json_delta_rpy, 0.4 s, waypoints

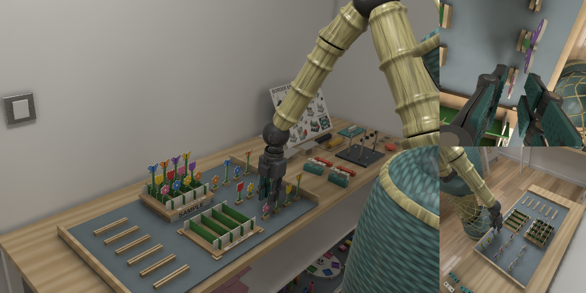R 571 -343 104, 0 -1 -100, -99 16 0, 24. Base. Camera 53 749 833, 50 -75 -42, -82 -57 5

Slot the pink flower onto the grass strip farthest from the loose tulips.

{"arm": {"position": {"x": 0.0, "y": 0.0, "z": -38.0}, "rotation": {"roll": 0.1, "pitch": -0.1, "yaw": 0.1}, "grip": 0.11}, "base": {"forward": -0.1, "left": 0.0, "turn_left": 0.0}}
